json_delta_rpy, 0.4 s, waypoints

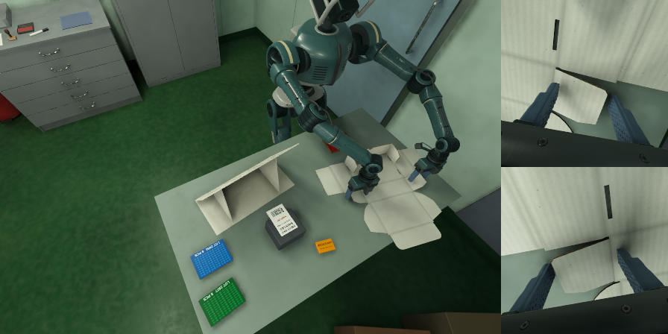R 595 -78 16, 13 -2 -99, 15 99 -1, 84. L 641 236 23, 11 -11 -99, 16 98 -9, 66. Base. Camera 852 -729 988, -50 24 -83, 41 91 1

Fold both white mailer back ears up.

{"right": {"position": {"x": -0.6, "y": -0.2, "z": -9.0}, "rotation": {"roll": -2.5, "pitch": 0.3, "yaw": -0.5}, "grip": 0.77}, "left": {"position": {"x": -1.2, "y": -8.1, "z": 6.1}, "rotation": {"roll": -0.8, "pitch": 0.3, "yaw": -0.5}, "grip": 0.49}}
